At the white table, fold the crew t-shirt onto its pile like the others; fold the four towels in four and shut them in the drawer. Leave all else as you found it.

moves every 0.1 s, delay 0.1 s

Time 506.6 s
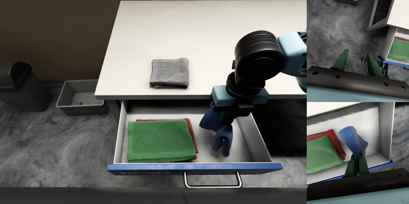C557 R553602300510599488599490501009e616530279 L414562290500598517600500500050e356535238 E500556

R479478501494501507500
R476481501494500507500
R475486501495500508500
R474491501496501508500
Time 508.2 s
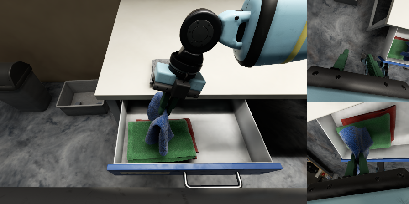C557 R507594302474593473596527497009e594534294 L414562290500598517600500500050e356535238 E500556

hold
hold
hold
hold
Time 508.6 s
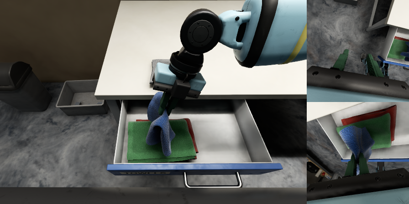C557 R507594302473592473596527497009e594534294 L414562290500598517600500500050e356535238 E500556

hold
hold
hold
hold
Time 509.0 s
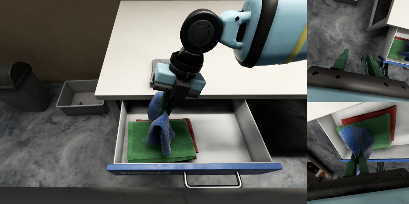C557 R507594302473592473596527497009e594534294 L414562290500598517600500500050e356535238 E500556

hold
hold
hold
hold
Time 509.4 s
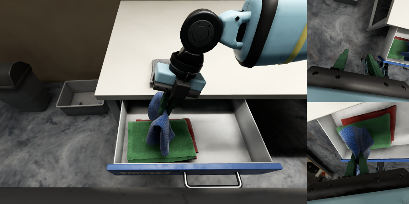C557 R507594302473592473596527497009e594534294 L414562290500598517600500500050e356535238 E500556

hold
hold
hold
hold
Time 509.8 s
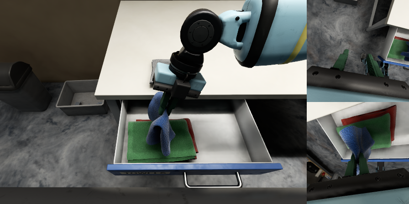C557 R507594302473592473596527497009e594534294 L414562290500598517600500500050e356535238 E500556

hold
R502505500500500503500
R504511500501501504500e508505497
R506515500501501505500
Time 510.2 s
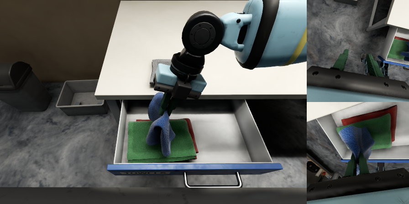C557 R507595302471592473596529497009e595535294 L414562290500598517600500500050e356535238 E500556

R507515499501501506500
R509513499501501505500
R512510499502501504500
R515508499503501504500
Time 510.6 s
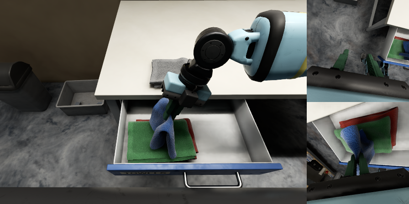C557 R511601301465590475593535496009e601539291 L414562290500598517600500500050e356535238 E500556

R518507499503501504500
R520506499503501503500
R521506499504501503500
R521506499504501503500e520501484
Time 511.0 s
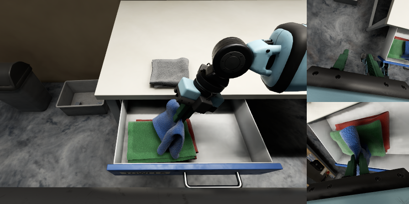C557 R519604301460590480592540497009e610542286 L414562290500598517600500500050e356535238 E500556

R522506499504501502500
R522506499504501502500
R522507498504501502500
R523507499505501502500
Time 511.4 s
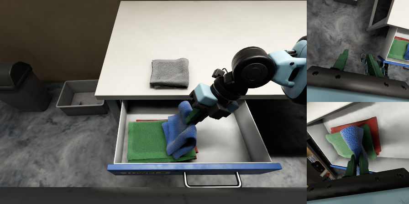C557 R528608300457589486590543498009e619543279 L414562291500598517600500500050e356536238 E500556

R523507498505501502500
R523507498504501502500
R523508499504501502500
R523509500504501500500
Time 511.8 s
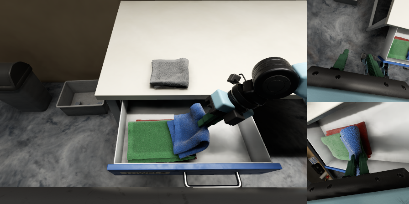C557 R538611300455589493589545499009e628545269 L414562291500598517600500500050e356536238 E500556

R523510500503501499500
R522510500503500498500
R521511500503500497500
R518510500502500497500e506500490
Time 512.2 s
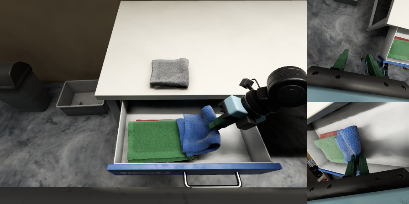C557 R548615300457590498590543501009e634547261 L414562291500598517600500500050e356536238 E500556

R514507500501500498500e504498493
R508503500
hold
hold
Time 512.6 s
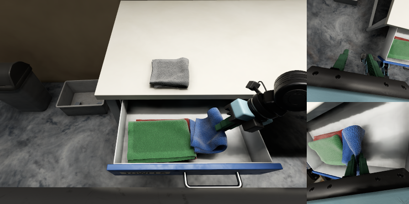C557 R553617300459591499591541501009e636546257 L414562290500598517600500500050e356535238 E500556

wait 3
R500500500
R504503500500500498500
R510506500501500496500
R515508501501500494500
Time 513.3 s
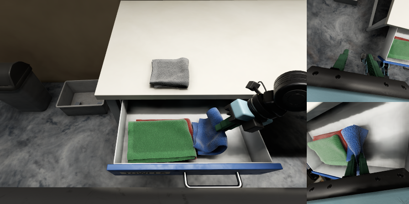C557 R554618299460592499592540501009e636546257 L414562290500598517600500500050e356535238 E500556

R517510500500500493500
R517511500500500492500
R516512500500500491500
R515512500500500490500
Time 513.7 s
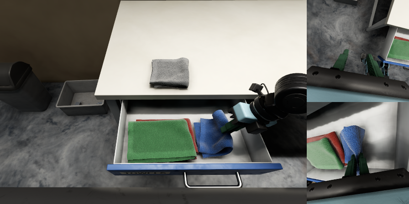C557 R560622300469595500595531501009e636547256 L414562290500598517600500500050e356535238 E500556

R514511501500500490500
R513511500500499490500
R511512500500499490500
R510512500501500491500
